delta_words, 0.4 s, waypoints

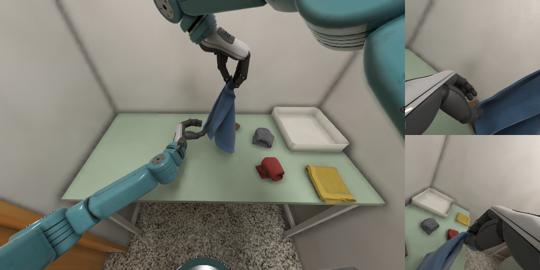R 83 190 384, 15 98 10, 95 -12 -29, 0, tips 16 39 125, 22 50 126, 5 47 125. L -2 382 412, 83 18 53, 54 1 -84, 30, tips 15 -24 124, 21 -70 125, 4 -69 125. Base. Head -5 46. Camera 1365, 0 72 69, 100 0 0

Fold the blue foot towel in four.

R right 0 tipaway 0t503533484i497478488m500490494 L right 4 near 5 ccw 1 close 14t500492500i500507500m500507500 B501500500
